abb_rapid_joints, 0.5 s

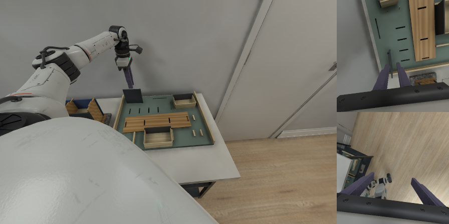R joints 124 80 -93 117 -70 114 -114, 331 -380 1121, 0 0 -100, -42 -91 0, 128. L joints 77 72 -67 55 -99 96 -63, 437 644 966, 0 -1 -100, -70 -72 1, 26. Torso joints 390. Base. Head 43 45. Camera 130 56 1362, 52 48 -71, 68 -73 0
T_ROB_R: MoveAbsJ [123.6,80.2,-93.4,116.9,-70.4,113.5,-114.4], vmax, fine, tool0;
T_ROB_R: g_MoveTo 128.0;
T_ROB_L: MoveAbsJ [76.8,72.3,-67.2,54.8,-98.8,96.2,-62.8], vmax, fine, tool0;
T_ROB_L: g_MoveTo 25.9;
Set_torso [390.2];
Set_base [0.0,0.0,0.0];
Set_head [43.0,44.9];

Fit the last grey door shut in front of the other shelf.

T_ROB_L: MoveAbsJ [77.7,69.3,-67.4,50.8,-100.5,95.3,-64.2], vmax, fine, tool0;
Set_head [42.9,44.9];
